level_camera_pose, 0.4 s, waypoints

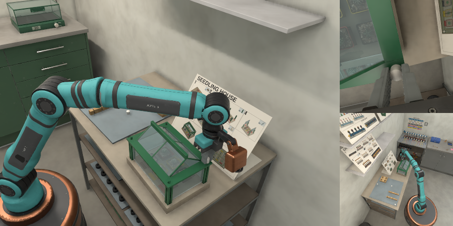R 165 703 677, 0 100 0, 81 0 58, 18. Base. Camera 865, 2 60 80, 100 -4 0
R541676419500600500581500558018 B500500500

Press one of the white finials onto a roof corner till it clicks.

R541675419500600500581500559032
